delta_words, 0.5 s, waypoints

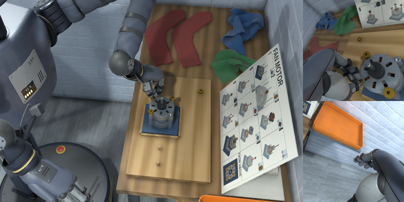R -197 772 353, 0 100 0, 92 0 -38, 96, tips 15 -12 123, 21 106 124, 4 106 125, -13 107 122, -28 104 102. L 5 927 787, 0 100 0, -79 0 -61, 0, tips 15 -40 123, 24 -53 124, 6 -56 125, -10 -41 60, -21 -40 54. Camera 1049, 0 78 63, 100 0 0

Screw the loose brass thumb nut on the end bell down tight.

R right 0 L left 1 down 9 near 1 cw 4t503479491i497509496m499511494r500499498l500499499
